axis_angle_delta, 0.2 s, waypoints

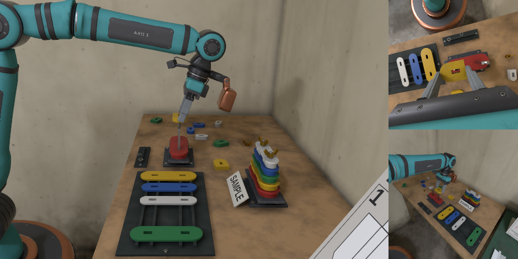R 637 195 166, -33 -7 -94, -20 98 0, 57. Camera 830 -779 465, -15 93 -33, 99 17 3

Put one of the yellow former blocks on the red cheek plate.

position: -0.1 -0.1 -1.2; gripper: 4.6
